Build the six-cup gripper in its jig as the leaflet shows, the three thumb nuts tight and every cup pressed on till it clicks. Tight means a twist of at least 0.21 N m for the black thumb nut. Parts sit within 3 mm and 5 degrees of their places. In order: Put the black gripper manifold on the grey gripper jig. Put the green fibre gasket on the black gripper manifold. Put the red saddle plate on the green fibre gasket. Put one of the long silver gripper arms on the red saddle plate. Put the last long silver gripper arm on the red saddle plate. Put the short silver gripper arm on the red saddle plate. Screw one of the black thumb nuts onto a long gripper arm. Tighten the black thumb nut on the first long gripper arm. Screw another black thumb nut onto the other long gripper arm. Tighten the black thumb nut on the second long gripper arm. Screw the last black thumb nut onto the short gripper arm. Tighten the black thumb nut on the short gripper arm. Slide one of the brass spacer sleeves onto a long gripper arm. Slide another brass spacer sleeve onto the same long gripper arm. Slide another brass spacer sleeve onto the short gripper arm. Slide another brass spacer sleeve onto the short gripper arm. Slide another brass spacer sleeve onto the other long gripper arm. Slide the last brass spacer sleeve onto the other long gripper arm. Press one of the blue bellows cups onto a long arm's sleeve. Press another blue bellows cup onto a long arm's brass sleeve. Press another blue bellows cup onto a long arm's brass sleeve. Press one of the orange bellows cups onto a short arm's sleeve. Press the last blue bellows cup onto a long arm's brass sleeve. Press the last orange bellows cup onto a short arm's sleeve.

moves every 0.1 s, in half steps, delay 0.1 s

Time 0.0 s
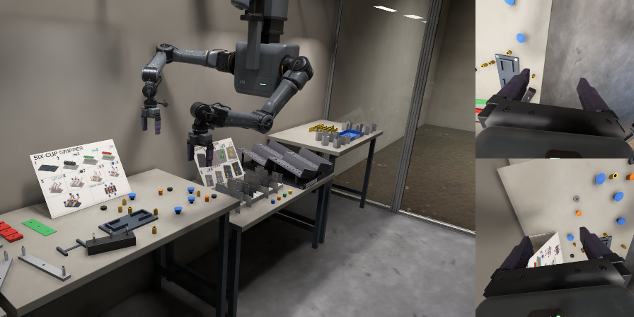C518 R391628727500600500578500438094e398530794 L466630617500600500578500438094e531596676

hold
B500500502
B500498507
B500497514
B500495522
B500494529
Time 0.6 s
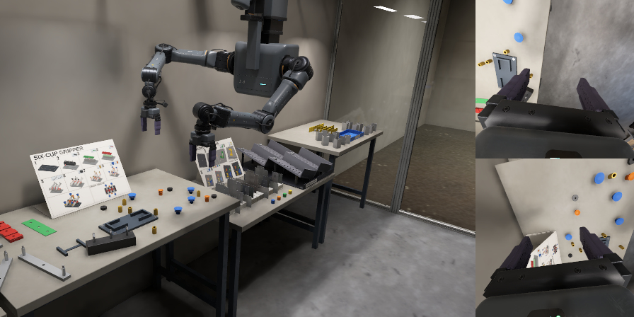C518 R392628723500600500580500440094e397530791 L470630616500600500580500440094e533596676

B499492535
B499491542
B500490548
B500489553
B500487558
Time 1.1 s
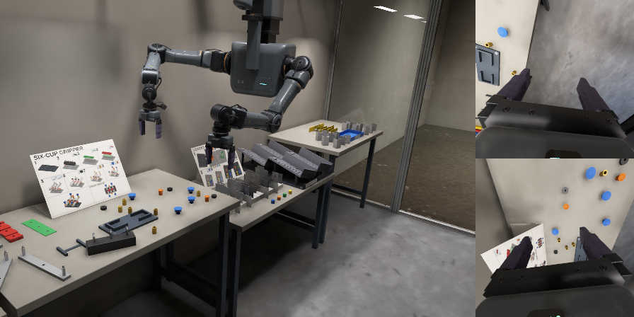C518 R397628701500600500589500455094e389530768 L493630609500600500589500455094e544596680

B500486564
B500486568
B500485572
B500484575
B500483577
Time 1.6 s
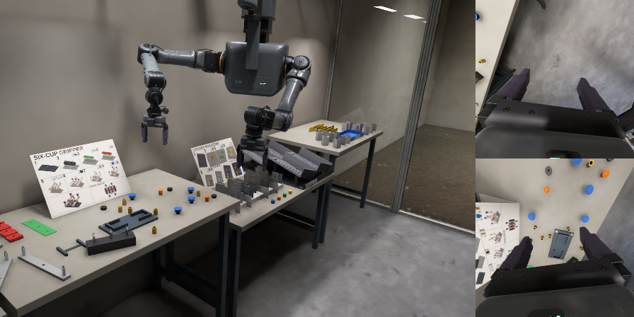C518 R409628674500600500598500478094e386530741 L524630607500600500598500478094e556596687

B500483579
B500483581
B500482582
B500482582
B500483582
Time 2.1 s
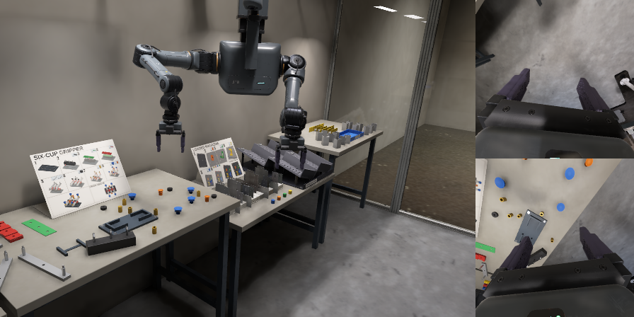C518 R437628641500600500599500512094e394530693 L567630618500600500599500512094e571596705

B500483581
B500483579
B500484576
B500484573
B500485570
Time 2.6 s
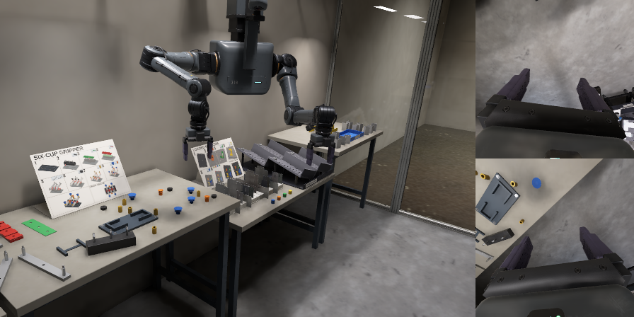C518 R470628622500600500591500541094e413530658 L601630638500600500591500541094e579596723

B500486566
B500487561
B500488556
B500489551
B500490545
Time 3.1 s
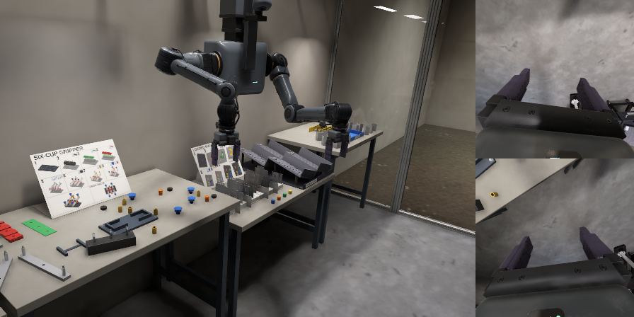C518 R498628614500600500579500561094e435530637 L622630660500600500579500561094e581596738

B499492539
B499493532
B500495526
B500496519
B500497511
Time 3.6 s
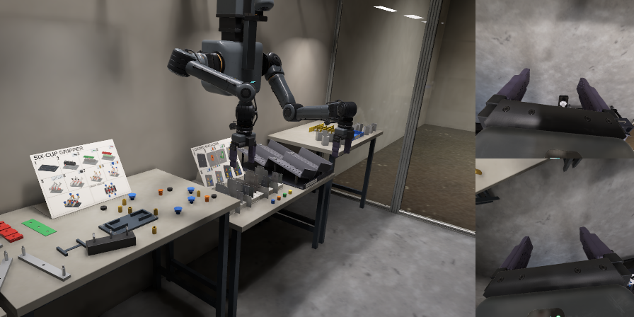C518 R512628613500600500572500569094e445530629 L630630673500600500572500569094e580596745

hold
hold
hold
hold
L526476498499500494500
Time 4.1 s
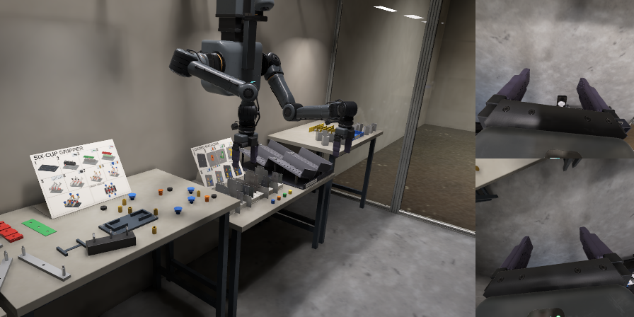C518 R513628613500600500571500570094e447530627 L631630674500600500571500570094e580596746

L555448497499500485500
L572432497497500481500
L574430497497500481500
L577426497498500479500
L579422497498500479500
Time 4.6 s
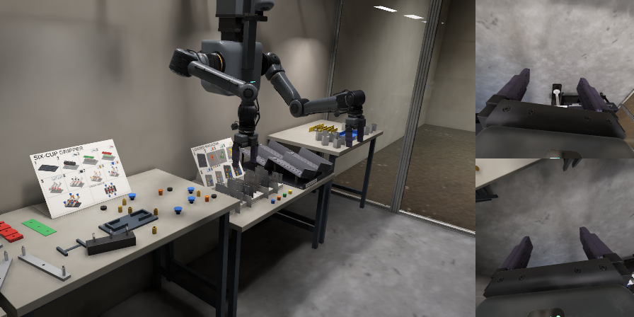C518 R513628613500600500571500570094e447530627 L647615673515599498571491570094e589589745

L579424497498500479500
L579424497498500479500
L577424497498500479500
L579424497498500479500
L579424497498500479500
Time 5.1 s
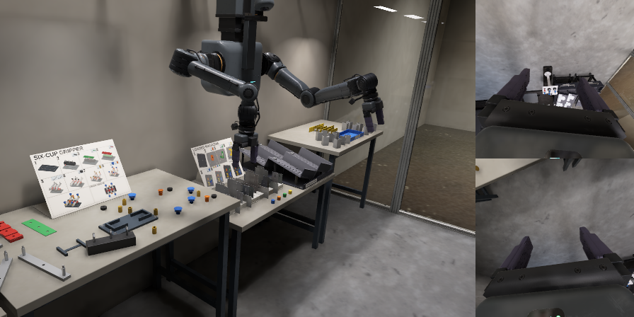C518 R513628613500600500571500570094e447530627 L669594672535594497567477570094e602574745

L577422497496500479500
L574424497496500479500
L572428497496500479500
L562438498497500481500
L547452499499500485500
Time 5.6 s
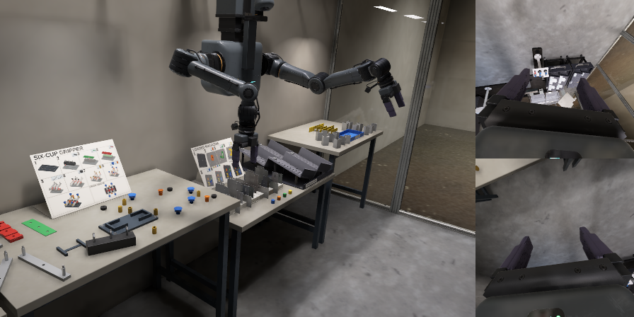C518 R513628613500600500571500570094e447530627 L690573672552585495562466571094e611555745

L526474498
hold
hold
hold
hold
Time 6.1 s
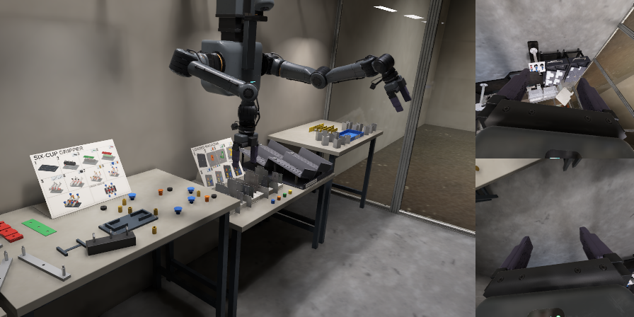C518 R513628613500600500571500570094e447530627 L694568672556583495560464571094e612548744

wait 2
R500502500502498499500
R503504501502496499500
R504506503503492496500
R504508504504488496500e491518500
R502510504506486495500e487524500
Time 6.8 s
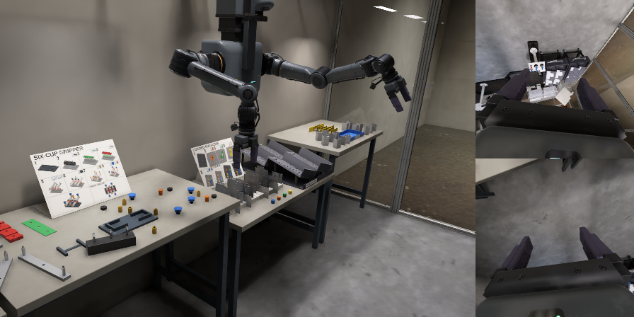C518 R514629613502600502568497574094e447531627 L694568672556583495560464571094e612548744

R504514503507484492500e485526501
R504514500508482489500e482526500
R503516501507480487500e480526505
R501516497506476486500e478528504
R495516494506474486500e473530509
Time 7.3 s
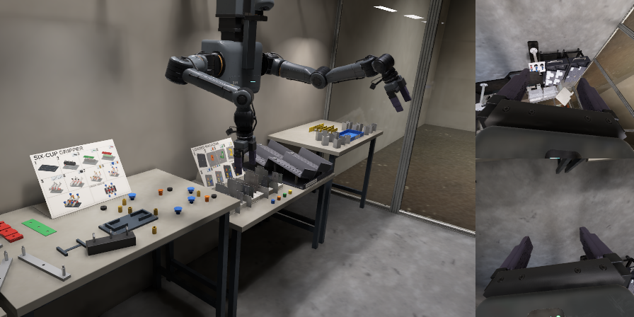C518 R515633614510599510553486584094e443538628 L694568672556583495560464571094e612548744

R491516491505474484500e472532507
R488516486504472480500e469528509
R482516482501470479500e462528514
R474514475496470479500e462526514
R467514470494470479500e461524515
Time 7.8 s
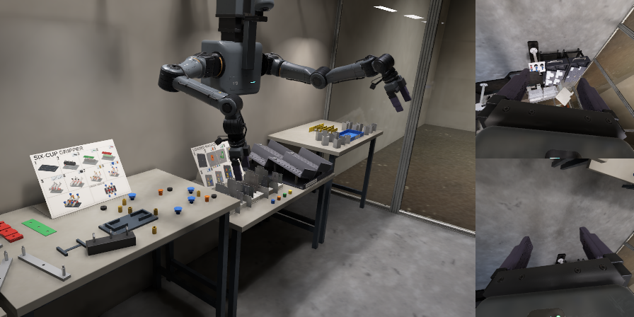C518 R510638609524595518522477595094e433547631 L694568672556583495560464571094e612548744

R460512464491470478500e456520520
R450508458488468479500e455516522
R440504452483466479500e455512522
R434502448479466481500e454504525
R423498444474468484500e453502526
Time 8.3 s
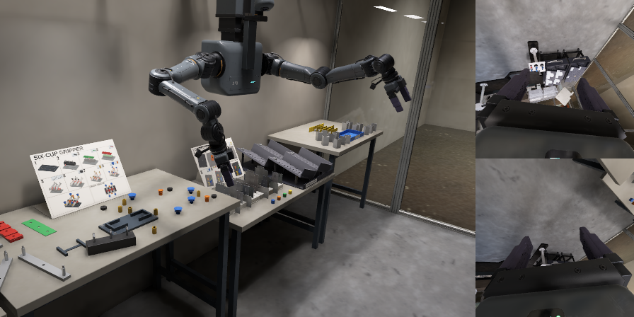C518 R497640598537592516491487599094e423551636 L694568672556583495560464571094e612548744

R415492442471468487500e453496528
R401490444471468492500e455486527
R389488448473470495500e460478522
R373488456478476500500e461470524
R358488466484484504500e462462523
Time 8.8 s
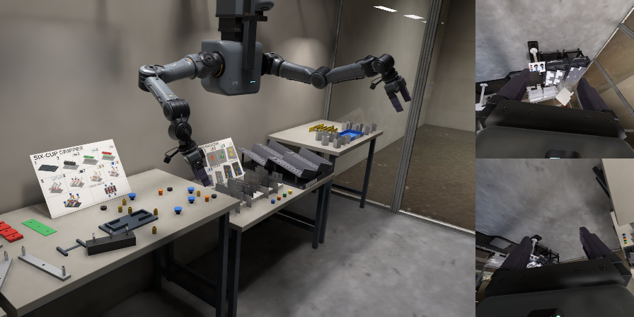C518 R470637583542591504462513592094e411549642 L694568672556583495560464571094e612548744

R344486479490492507500
R335478488495500512500
R334468498501504515500e477442516
R338456502504506516500e486436512
R346444505502508517500e495432512
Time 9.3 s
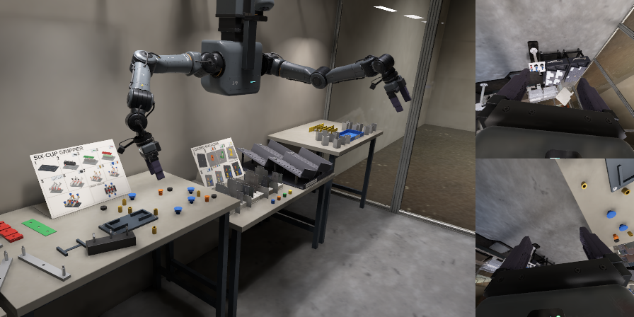C518 R426631579532595501457514589094e402535648 L694568672556583495560464571094e612548744

R362430502502508517500e504434507
R379422500502506517500e513438503
R401418498501502515500e520442499
R419412494501500515500e525444496
R436412492501500515500e530452492
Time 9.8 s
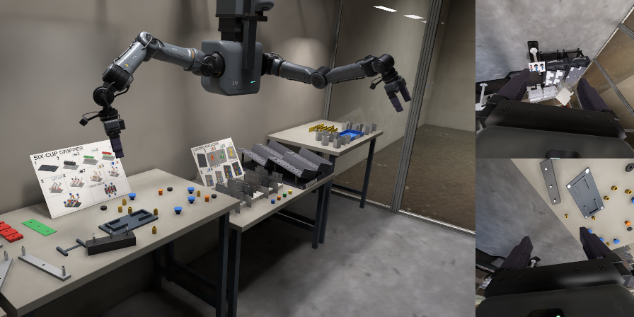C518 R392610579518598500460507591094e404517650 L694568672556583495560464571094e612548744

R450416489500498513500e530456494
R463422489499496512500
R476428487499496512500
R484434486501496511500
R491444487500496509500
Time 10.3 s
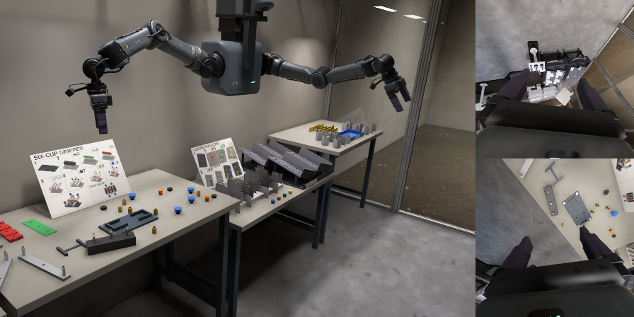C518 R381588576506600500457503590094e412505648 L694568672556583495560464571094e612548744

R496454488499496507500
R498462492500496504500
R501472493500496504500
R502482495
R501490497
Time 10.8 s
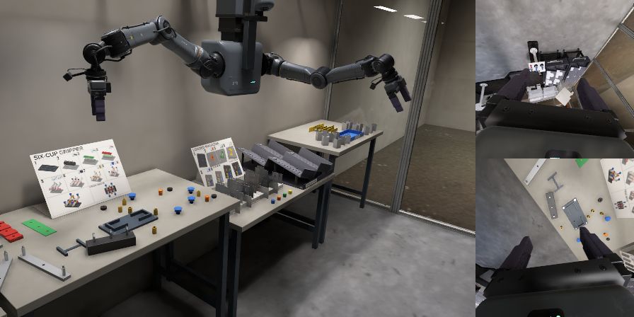C518 R380577573500600500454500589094e419501646 L694568672556583495560464571094e612548744

hold
hold
hold
R501504502 L500502500
R501508502e500506500 L500508500e501506502
R500514500e502516499 L500514500e501514502
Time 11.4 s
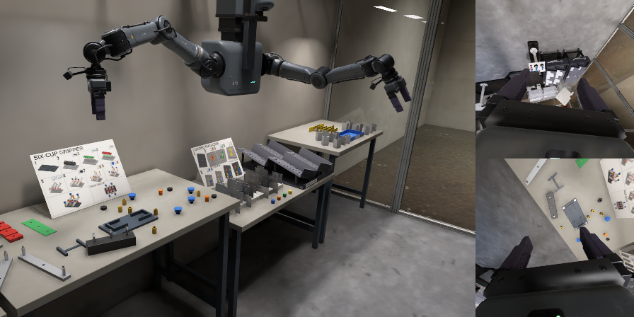C518 R380577573500600500454500589094e419501646 L694569672556583495560464571094e612548744

R500520500e502522499 L500520500e501522502
R500526500e502526499 L500526500e500526500
R500532500e502532499 L500532500e500532500
R500538500e502538499 L500538500e501538502
R500542500e502542499 L500542500e501544502
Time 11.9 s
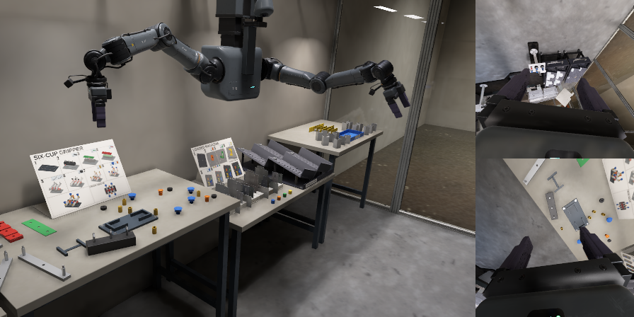C518 R380585573500600500454500589094e419509646 L694577672556583495560464571094e612557744

R500548500e499546498 L500548500e501548502
R500554500e497546499 L500554500e501550502
R500550500e497544499 L500550500e501548502
R500542500e500540500 L500542500e501542502
R500540500e500540500 L500540500e501542502
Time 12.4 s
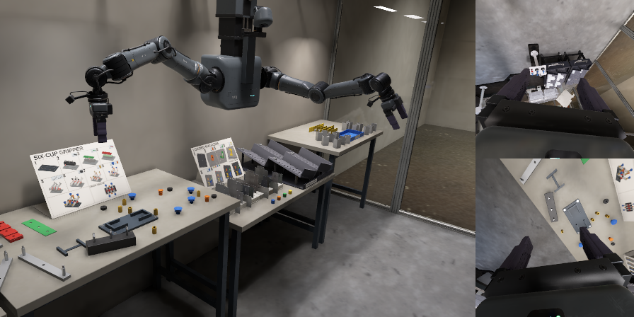C518 R380598573500600500454500589094e419520646 L694590672556583495560464571094e612567744

R500542500e500542500 L500542500e501542502
R500542500e502542499 L500542500e500542500
R500540500e502542499 L500540500e500542500
R500542500e502542499 L500542500e500542500
R498544501e500544500 L500544500e501544502
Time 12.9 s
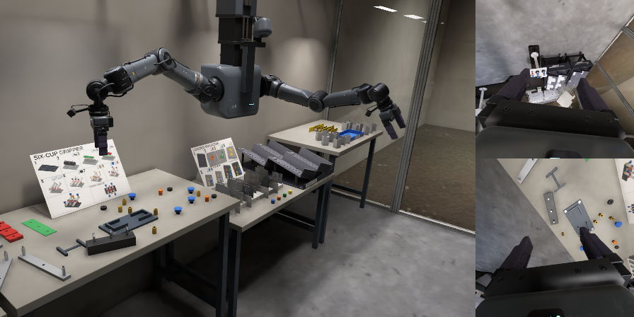C518 R380609573500600500454500589094e419531646 L694602672556583495560464571094e612579744

R500544500e500544500 L500544500e500544500
R500542500e502542499 L500540500e500542500
R500542500e502544499 L500542500e500544500
R500544500e501544497 L500544500e501546502
R500542500e502542499 L500544500e501542502
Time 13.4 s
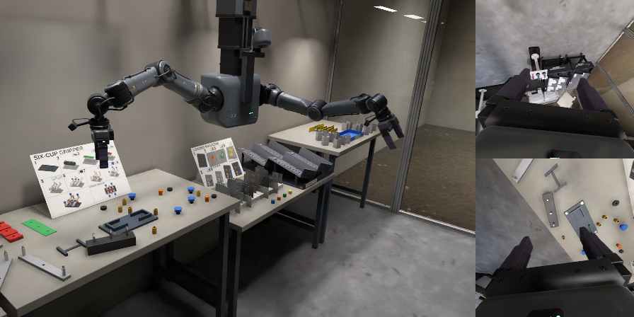C518 R380621573500600500454500589094e419544646 L694614672556583495560464571094e612591744

R500544500e500542500 L500542500e500542500
R500542500e500542500 L502542499e500542500
R500542500e500542500 L500544500e500544500
R500540500e502542499 L500540500e501542502
R500542500e502542499 L500542500e501542502
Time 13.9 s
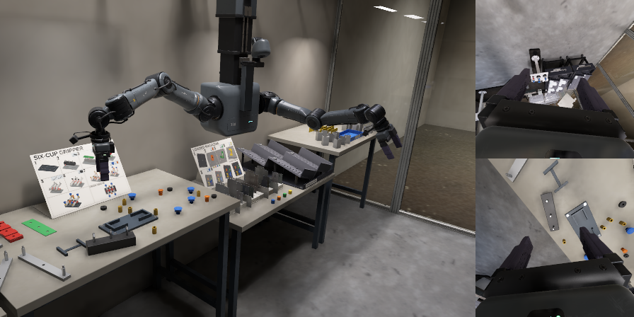C518 R380635573500600500454500589094e419558646 L694627672556583495560464571094e612606744

R500544500e500542500 L500544500e501544502
R500542500e502542499 L500542500e500542500
R500542500e502544499 L500540500e500542500
R500544500e500544500 L500544500e500546500
R500546500e500544500 L500546500e501546502
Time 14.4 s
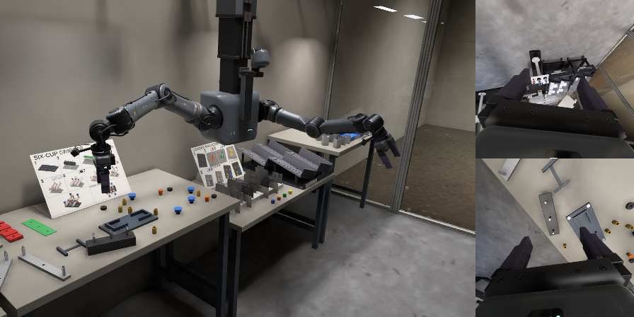C518 R380645573500600500454500589094e419567646 L694637672556583495560464571094e612615744

R500546500e499544498 L500546500e501544502
R500540500e502540499 L500538500e500540500
R500538500e502540499 L500540500e500542500
R500540500e502542499 L500542500e500542500
R500544500e500544500 L500544500e500544500
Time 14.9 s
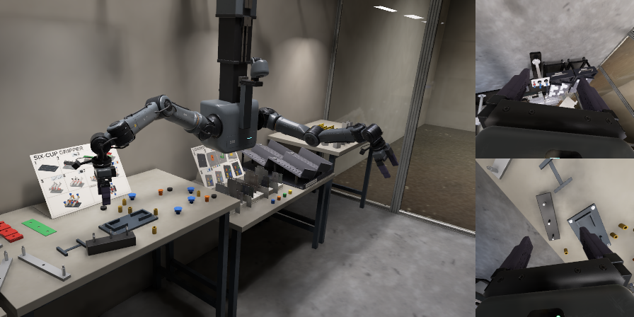C518 R380658573500600500454500589094e419582646 L694651672556583495560464571094e612630744

R501544502e500544500 L500542500e500544500
R500546500e500544500 L500546500e501544502
R500546500e502544499 L500544500e501544502
R500540500e502542499 L500540500e500542500
R500534500e502540499 L500534500e500538500
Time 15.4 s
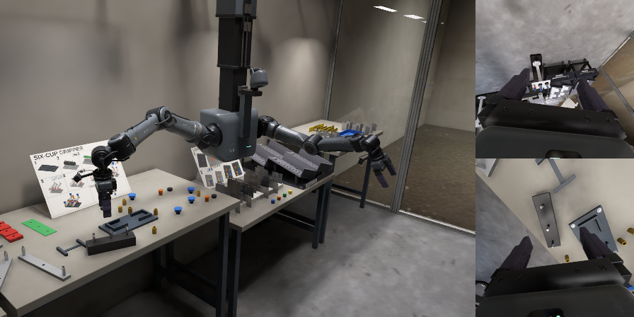C518 R380671573500600500454500589094e419594646 L694663672556583495560464571094e612642744

R500528500e504536498 L500530500e500534500
R500524500e504528498 L500524500e500526500
R500516500e502516499 L500516500e500516500
R500510500e500508500 L500510500
hold
